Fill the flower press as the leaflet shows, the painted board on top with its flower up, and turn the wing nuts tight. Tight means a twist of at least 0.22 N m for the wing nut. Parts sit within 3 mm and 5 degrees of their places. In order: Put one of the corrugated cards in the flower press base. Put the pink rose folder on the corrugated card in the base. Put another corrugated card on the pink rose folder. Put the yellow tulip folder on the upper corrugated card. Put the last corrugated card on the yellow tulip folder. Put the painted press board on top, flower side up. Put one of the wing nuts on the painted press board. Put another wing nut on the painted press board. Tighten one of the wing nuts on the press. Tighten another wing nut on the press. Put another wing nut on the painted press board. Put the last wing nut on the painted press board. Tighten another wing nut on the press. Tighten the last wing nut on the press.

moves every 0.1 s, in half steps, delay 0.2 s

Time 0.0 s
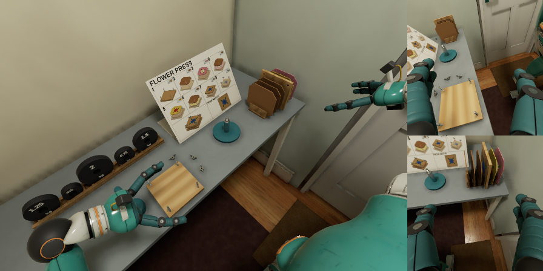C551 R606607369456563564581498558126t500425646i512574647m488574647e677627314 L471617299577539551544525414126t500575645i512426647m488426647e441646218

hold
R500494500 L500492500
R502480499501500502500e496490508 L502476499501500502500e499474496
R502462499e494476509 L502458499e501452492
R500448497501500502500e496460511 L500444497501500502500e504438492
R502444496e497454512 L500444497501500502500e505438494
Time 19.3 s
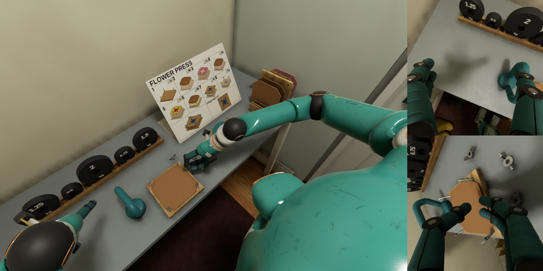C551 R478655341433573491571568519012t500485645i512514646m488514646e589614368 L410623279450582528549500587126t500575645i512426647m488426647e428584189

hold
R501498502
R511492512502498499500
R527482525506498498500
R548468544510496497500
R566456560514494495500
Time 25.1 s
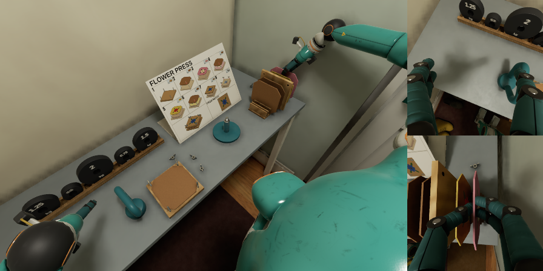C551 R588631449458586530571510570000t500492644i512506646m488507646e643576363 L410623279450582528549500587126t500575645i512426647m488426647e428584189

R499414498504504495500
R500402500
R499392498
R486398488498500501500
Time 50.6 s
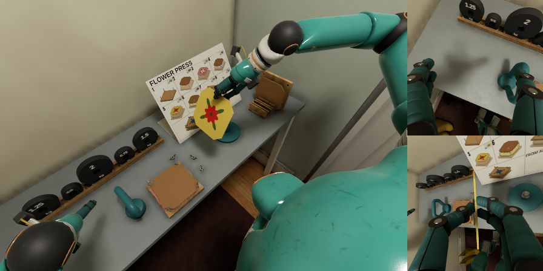C551 R504599367435575512566547558000t500494644i512508646m488508646e615563375 L410622279450582528549500587126t500575645i512426647m488426647e428585189

R426554426490498510500
R425556424490500510500e412558499
R427558427490500510500e416560491
R431554432488500511500e423564485
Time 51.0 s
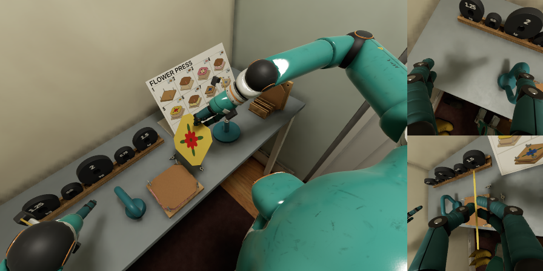C551 R488611350430571507562556555000t500494644i512508646m488508646e596574378 L410623279450582528549500587126t500575645i512426647m488426647e428585189

R437548437488500511500
R454536452492500509500
R471522469
R488512487497500502500
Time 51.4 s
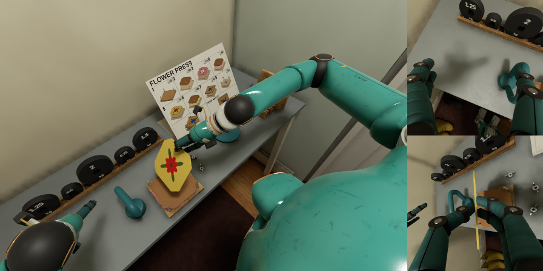C551 R472623335425566501558564550000t500494644i512508646m488508646e579588375 L410623279450582528549500587126t500575645i512426647m488426647e428585189

hold
hold
R500498500
hold
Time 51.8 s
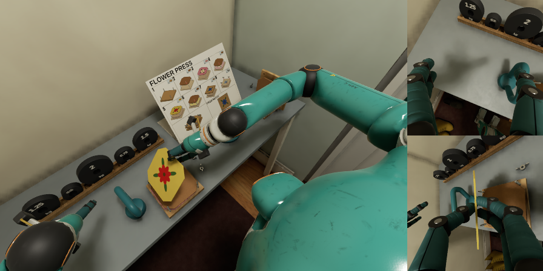C551 R468626331424565499556567548000t500494644i512508646m488508646e575593373 L410623279450582528549500587126t500575645i512426647m488426647e428585189

Rt500517491i500484492
R500504500
R500514500502498499500
R499528498503498498500
R498540497503500498500
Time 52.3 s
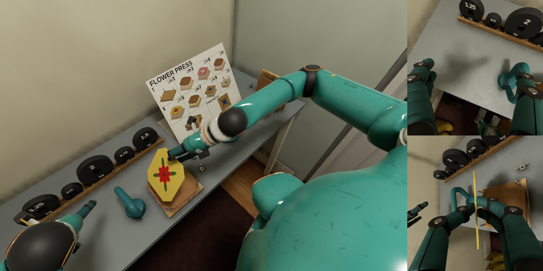C551 R468627331424564499556567549000t500494644i512508646m488508646e575593373 L410623279450582528549500587126t500575645i512426647m488426647e428585189

R496542495
R494538495500500497500
R497534500498502497500t500509496i500492496m500491496
R504536505492508496500t500499500i500499500m500499500e506518495
